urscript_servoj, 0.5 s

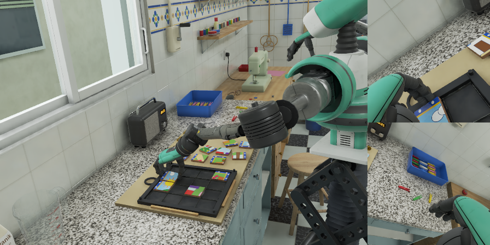R joints 93 99 -45 144 -80 91 -133, 295 -280 332, 0 -1 -100, 100 0 0, 96, tips 15 -12 123, 21 106 124, 4 106 125, -13 107 122, -28 104 102. L joints 83 95 -104 116 37 -40 73, 447 442 37, 14 -4 -99, -92 -37 -11, 51, tips 15 -13 124, 24 -79 126, 6 -79 125, -10 -42 58, -21 -41 52. Torso joints 317. Base. Camera -341 1153 638, 66 -67 -36, -73 -68 -8
servoj([1.6294, 1.7325, -0.7829, 2.5073, -1.3944, 1.5856, -2.3298]) # right
rq_move(0) # right
set_thumb([0.015, -0.012, 0.123]) # right
set_index([0.021, 0.106, 0.124]) # right
set_middle([0.004, 0.106, 0.125]) # right
set_ring([-0.013, 0.107, 0.122]) # right
set_little([-0.028, 0.104, 0.102]) # right
servoj([1.4453, 1.6578, -1.8077, 2.0214, 0.6486, -0.6917, 1.2720]) # left
rq_move(119) # left
set_thumb([0.015, -0.013, 0.124]) # left
set_index([0.024, -0.079, 0.126]) # left
set_middle([0.006, -0.079, 0.125]) # left
set_ring([-0.010, -0.042, 0.058]) # left
set_little([-0.021, -0.041, 0.052]) # left
set_torso([0.317])
set_base([0.000, 0.000, 0.0000])

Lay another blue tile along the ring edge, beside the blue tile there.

rq_move(110) # left
set_thumb([0.015, -0.010, 0.124]) # left
set_index([0.024, -0.080, 0.126]) # left
set_middle([0.006, -0.080, 0.125]) # left
set_ring([-0.010, -0.041, 0.058]) # left
set_base([0.000, 0.000, -0.0005])
